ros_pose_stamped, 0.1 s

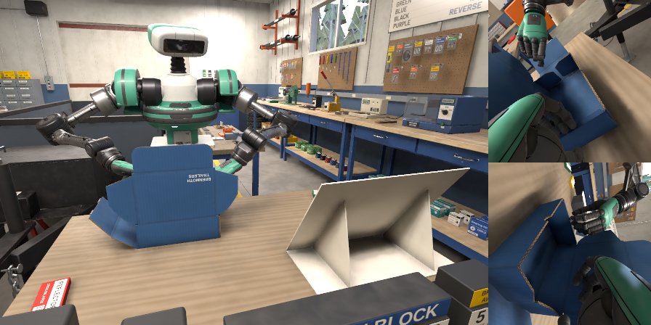R 485 -141 910, 63 4 -77, 7 99 11, 29, tips 16 16 109, 16 76 108, 7 43 72, -10 40 61, -21 39 56. L 460 106 892, -1 -3 -100, -5 100 -3, 29, tips 15 -25 124, 21 -68 125, 4 -69 125, -12 -70 121, -27 -72 109. Base. Camera 1259 -1 1252, -93 22 -29, 23 97 0
right_pose: {position: {x: 0.4845, y: -0.1407, z: 0.9103}, orientation: {x: 0.049, y: 0.940, z: 0.039, w: 0.334}}
right_gripper: {position: 0.0289}
right_thumb: {thumb_x: 0.0160, thumb_y: 0.0157, thumb_z: 0.1086}
right_index: {index_x: 0.0163, index_y: 0.0764, index_z: 0.1077}
right_middle: {middle_x: 0.0066, middle_y: 0.0428, middle_z: 0.0720}
right_ring: {ring_x: -0.0101, ring_y: 0.0404, ring_z: 0.0614}
right_little: {little_x: -0.0215, little_y: 0.0389, little_z: 0.0562}
left_pose: {position: {x: 0.4597, y: 0.1063, z: 0.8921}, orientation: {x: 0.027, y: -1.000, z: 0.013, w: 0.004}}
left_gripper: {position: 0.0286}
left_thumb: {thumb_x: 0.0148, thumb_y: -0.0246, thumb_z: 0.1243}
left_index: {index_x: 0.0211, index_y: -0.0678, index_z: 0.1249}
left_middle: {middle_x: 0.0041, middle_y: -0.0688, middle_z: 0.1250}
left_ring: {ring_x: -0.0124, ring_y: -0.0696, ring_z: 0.1211}
left_little: {little_x: -0.0269, little_y: -0.0716, little_z: 0.1090}
base: {forward: 0.0000, left: 0.0000, turn_left: 0.000}

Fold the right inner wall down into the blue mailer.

right_pose: {position: {x: 0.4776, y: -0.1435, z: 0.9225}, orientation: {x: 0.062, y: 0.964, z: 0.052, w: 0.255}}
right_gripper: {position: 0.0305}
right_thumb: {thumb_x: 0.0158, thumb_y: 0.0156, thumb_z: 0.1073}
right_index: {index_x: 0.0160, index_y: 0.0782, index_z: 0.1079}
right_middle: {middle_x: 0.0066, middle_y: 0.0431, middle_z: 0.0733}
right_ring: {ring_x: -0.0101, ring_y: 0.0404, ring_z: 0.0630}
right_little: {little_x: -0.0208, little_y: 0.0390, little_z: 0.0582}
left_pose: {position: {x: 0.4603, y: 0.1076, z: 0.8857}, orientation: {x: 0.028, y: -1.000, z: 0.008, w: 0.004}}
left_gripper: {position: 0.0313}
left_thumb: {thumb_x: 0.0149, thumb_y: -0.0244, thumb_z: 0.1243}
left_index: {index_x: 0.0204, index_y: -0.0714, index_z: 0.1266}
left_middle: {middle_x: 0.0042, middle_y: -0.0705, middle_z: 0.1259}
left_little: {little_x: -0.0271, little_y: -0.0710, little_z: 0.1090}
